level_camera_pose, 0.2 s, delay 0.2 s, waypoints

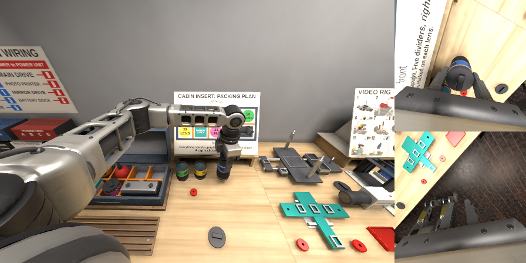R 450 236 -23, 0 100 0, 85 0 -52, 22. L 111 402 362, 0 100 0, 16 0 -99, 55. Base. Head 31 34. Camera 507, 0 57 82, 100 0 0
R613559244500600500585500448022 L528600341500600500516500401055 B500500500 E500500

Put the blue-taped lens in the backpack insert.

R613559244500600500586500448022 L526588341500600500516500401045 E499500
